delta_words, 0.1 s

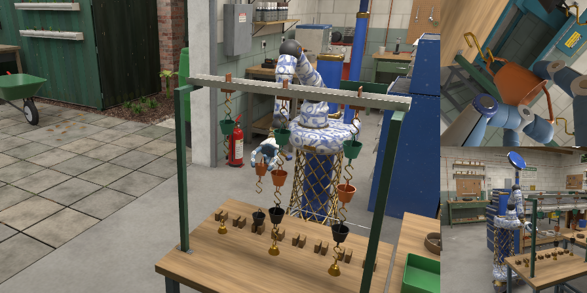R 170 618 1338, -38 46 -80, -15 -89 -44, 49, tips 0 28 102, 31 14 149, -32 13 149. Base. Camera 910, 0 37 93, 100 0 0

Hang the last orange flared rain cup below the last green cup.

R left 27 up 25 near 13 tipnear 3 cw 9 close 15t500500500i485497496m515498496 B500500500
